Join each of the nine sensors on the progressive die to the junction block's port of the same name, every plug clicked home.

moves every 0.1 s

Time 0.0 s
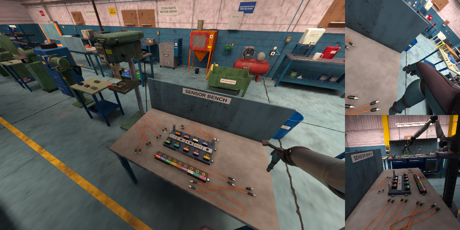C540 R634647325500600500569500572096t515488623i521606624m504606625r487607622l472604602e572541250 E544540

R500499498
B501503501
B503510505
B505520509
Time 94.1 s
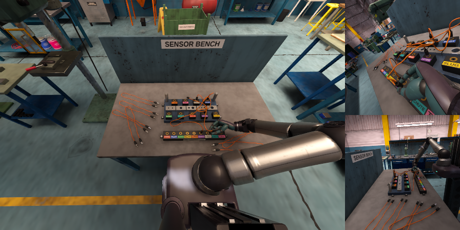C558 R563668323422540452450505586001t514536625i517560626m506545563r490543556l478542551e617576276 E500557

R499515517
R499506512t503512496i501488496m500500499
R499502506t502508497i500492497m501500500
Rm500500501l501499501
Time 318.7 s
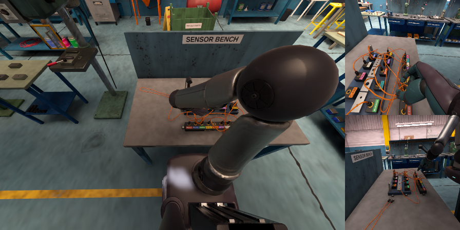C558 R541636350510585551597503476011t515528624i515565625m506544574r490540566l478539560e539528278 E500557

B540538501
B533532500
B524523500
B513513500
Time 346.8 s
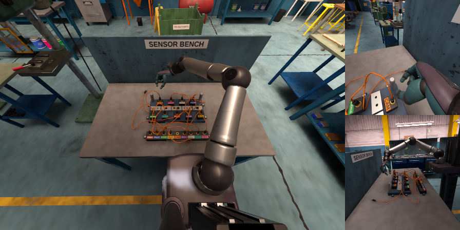C558 R478643401467586461424500565011t515528624i515565625m506543574r490541566l478539560e561572333 E500557

R469479517519495485500
R466485518519496485500
R465490518519496485500
R465494519519496486500
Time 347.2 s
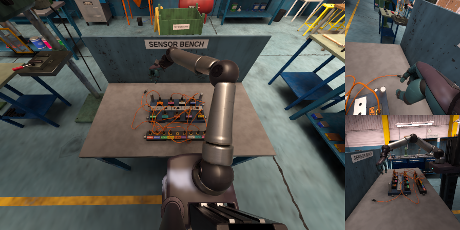C558 R467637408485597479420500560011t515528624i515565625m506543574r490541566l478539560e546567333 E500557

R465498519520495487500
R465503519520495487500
R466509518520495487500
R468515517520496487500
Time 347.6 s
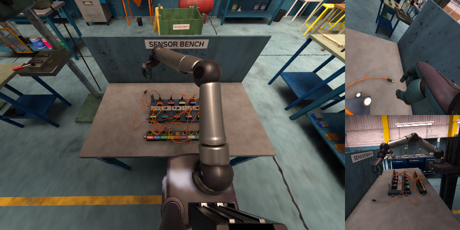C558 R456638416501600501417500556011t515528624i515565625m506543574r490541566l478539560e531567333 E500557

R471521515521496487500
R474526513521496488500
R479532510521495488500
R483536507521495488500
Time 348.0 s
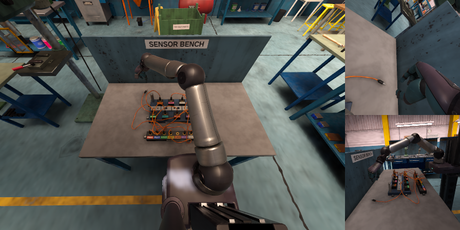C558 R447646422515596525414500552011t515528624i515565625m506543574r490541566l478539560e518570331 E500557

R487539504521495488500
R489540502521496489500
R491541501521496489500
R492542501521496489500
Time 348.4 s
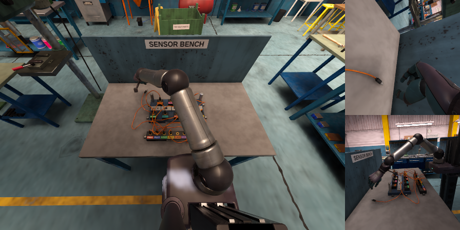C558 R444658425524586545412500548011t515528624i515565625m506543574r490541566l478539560e503573327 E500557

R493540501520495490500
R494535501518496491500
R495530501516496493500
R496526500513497495500
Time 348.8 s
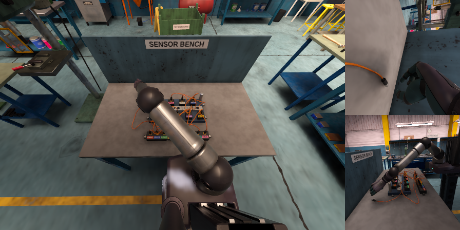C558 R442672426531571563410501543011t515528624i515565625m506543574r490541566l478539560e480585315 E500557

R497522500509498497500
R499519500
R501513500
hold
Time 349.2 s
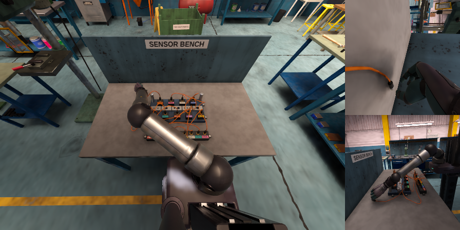C558 R441680427532564570409500541011t515528624i515565625m506543574r490541566l478539560e470597308 E500557

hold
R501499499
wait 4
R502499499
hold
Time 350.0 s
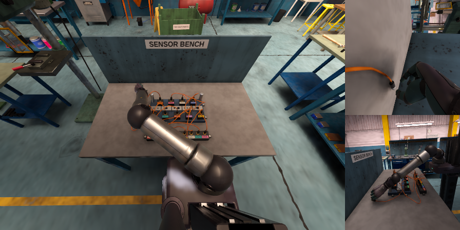C558 R441680427532564570409500541011t515528624i515565625m506543574r490541566l478539560e470598308 E500557

hold
R502504501
R503509502500499500500
R504514503
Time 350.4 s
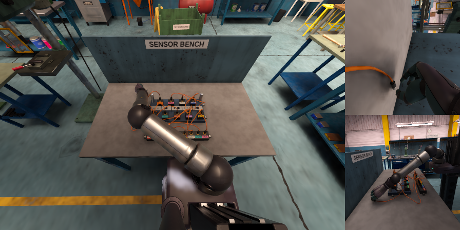C558 R441681427532564570409500541011t515528624i515565625m506543574r490541566l478539560e470600309 E500557

R503514503
R503512503
R502509502
R502505501
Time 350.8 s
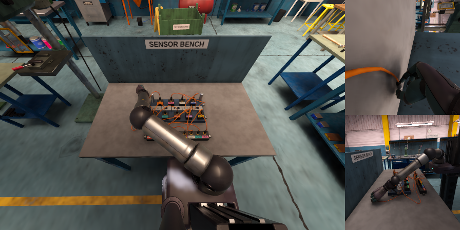C558 R442686429531564571409500540011t515528624i515565625m506543574r490541566l478539560e470604310 E500557

hold
R501500499
hold
hold
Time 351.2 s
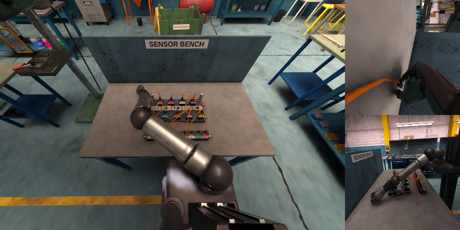C558 R442687429531564571409500540011t515528624i515565625m506543574r490541566l478539560e470605310 E500557

hold
Rt500504500i500495500
hold
Rt500504500i500495500
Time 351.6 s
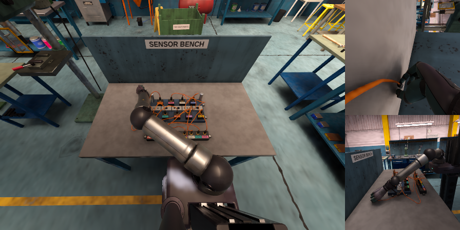C558 R442687429531564571409500540007t515531624i515562626m506543574r490541566l478539560e470605310 E500557

Rt501504500i501495500
Rt500504500i500499500
Rt501503499i501495498
Rt501508497i502490496m500500497r500500498l501500498
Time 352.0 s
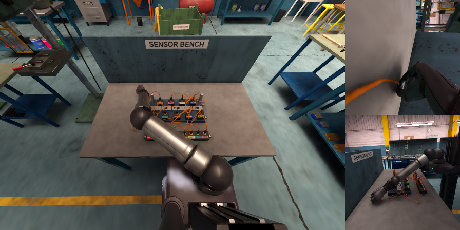C558 R442687429531564571409500540004t515533625i516561626m506544574r490541566l478539560e470605310 E500557

Rt501511496i502487495r500500497
Rt501506498i501493498m500500497l501500497
Rm500500497r500500497
Rm500500497r499500497l500500498
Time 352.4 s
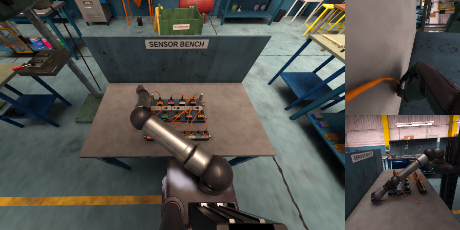C558 R442687429531564571409500540003t515533624i516559625m506544571r491540563l479539557e470605310 E500557

Rt500506498m500500497l500500498
Rm500500497r500500497l500500498
hold
R501498499m500500497r500501497l500501498
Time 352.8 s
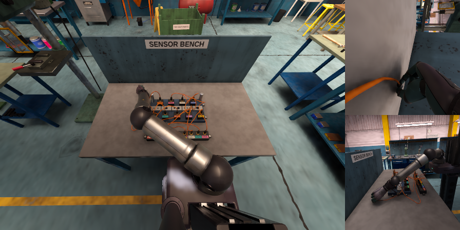C558 R442687429531564571409500540004t515533624i516559625m506544567r490540559l479539554e470605310 E500557

R501495499
R501492499
R501488499m500501498r500501499l500501499
R501487498
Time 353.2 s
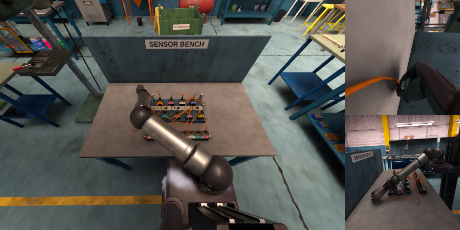C558 R442686429531564571409500540004t515533624i516559625m506544565r490541558l478540553e471603310 E500557

R501485499
R501486499
R501490499
hold
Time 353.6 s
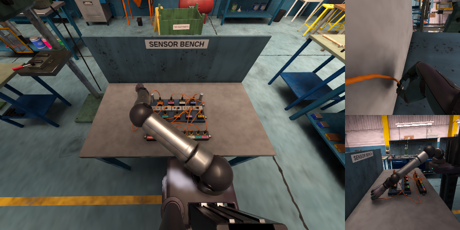C558 R442681429531564571409500540004t515533624i516559625m506545564r490542557l478541552e471599310 E500557

hold
hold
R502488498
R502476497498500501500
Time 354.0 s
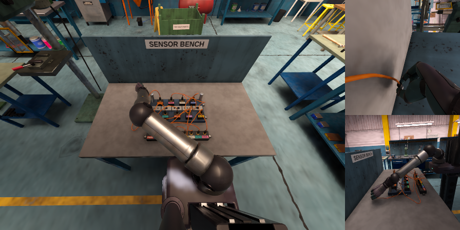C558 R442679428531564571409500540004t515533624i516559625m506545564r490542557l478541552e472598310 E500557

R503461494495502502500
R503450492491504503500
R504441489488505504500t501507499i501493498r499501499
R503433487486506505500t501509498i501491497l500501499
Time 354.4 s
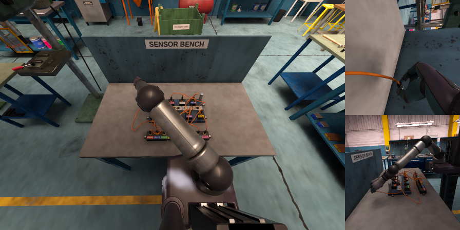C558 R443667426532570564410501544004t515533624i516559625m506545564r490542557l478541552e483580315 E500557

R504429484485506506500t501511497i502489496m500500499
R504430481484506506500t501512496i502487496
R506435474484506507500t501514495i502486495
R508442466485506507500t501515495i502484494
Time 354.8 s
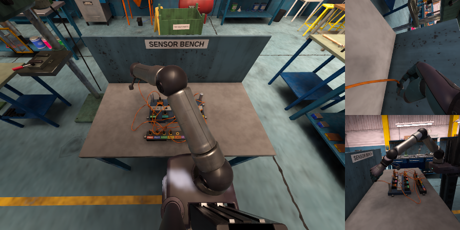C558 R444644420531582549413503550003t515534624i516559625m506545563r489543556l478542551e502563319 E500557

R512454455485507507500
R514466446485507507500
R516480439485507507500
R517489436485507507500
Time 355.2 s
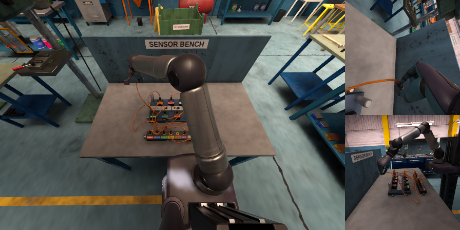C558 R448631401526592530417505556003t515534624i516559625m506545563r489543556l478542551e512549311 E500557

R518496435485508508500
R518499435485508508500
R518500435485508508500
R518500435485508508500
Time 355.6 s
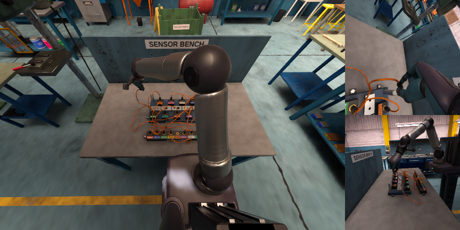C558 R453630381520597515421507561003t515534624i516559625m506545563r489543556l478542551e520539301 E500557

R519500435486508509500
R521500436486508509500
R526500437486508509500
R531500440486508509500
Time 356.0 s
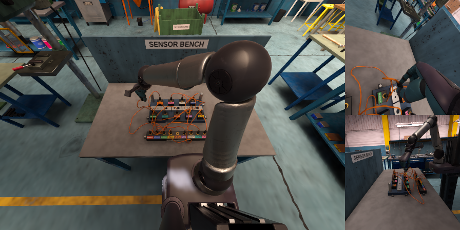C558 R459630359510599498426509567003t515534624i516559625m506545563r489543556l478542551e530532289 E500557

R539500445487509510500
R545500450487509510500
R553500456487509510500
R558501461487508510500
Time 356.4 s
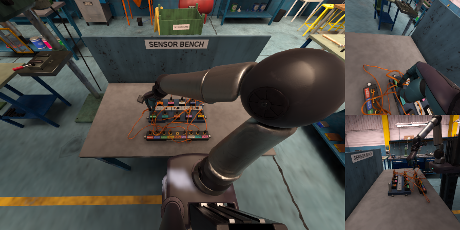C558 R474631340496598481433512573003t515534624i516559625m506545563r489543556l478542551e539527275 E500557

R561502464487508511500
R561503466488508511500
R559510468488508512500t500512496i502486495
R556519470489508512500t500514495i503484494
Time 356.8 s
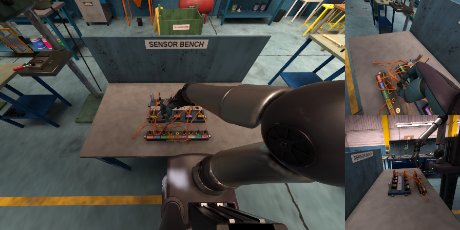C558 R494633328482593469438514578003t515534624i516559625m506545563r489543556l478542551e540526260 E500557

R549533474489509512500
R542544479489509512500t500512496i502486495
R533555484489508511500t499507498i501491497r500501499
R526561490489508511500t499504499i501493498
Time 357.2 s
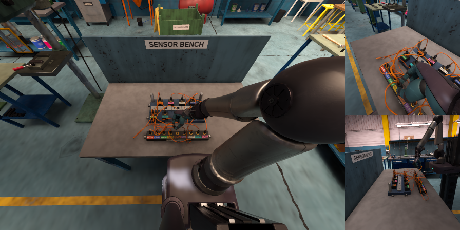C558 R507647321465585460445516582003t515534624i516559625m506545563r490543556l478542551e544527269 E500557

R520563495490508511500e556531591
R516560501491508510500t499507498i501491497e560542586
R511549508494506507500t500509497i502489496
R507536514497503504500t500511497i502488496
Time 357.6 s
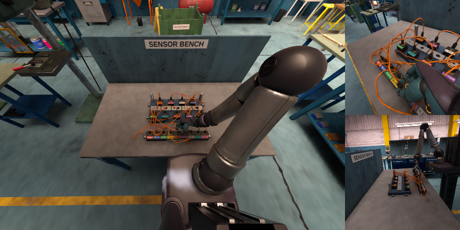C558 R511666322452576455450518584003t515534624i516559625m506545563r490543556l478542551e562538298 E500557

R504523517t501513496i502486495
R502513517t502515495i503484494
R501507512t501509497i502489496
Rt500506499i501493498
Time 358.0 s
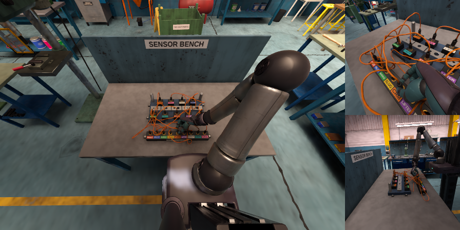C558 R512671327452575455450518585003t516534624i516559625m506545563r490543555l478542551e567545306 E500557

Rr500500501
hold
R500499499t500507498i501492498m500500501
hold
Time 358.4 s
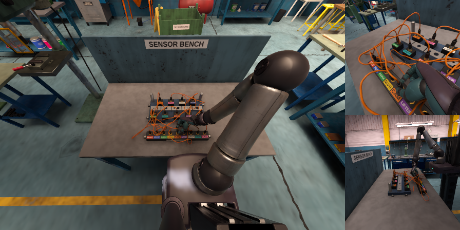C558 R512671327452576455450518585003t516534624i516560626m507545563r490543556l478542551e567545307 E500557

hold
hold
R499500499
hold
hold
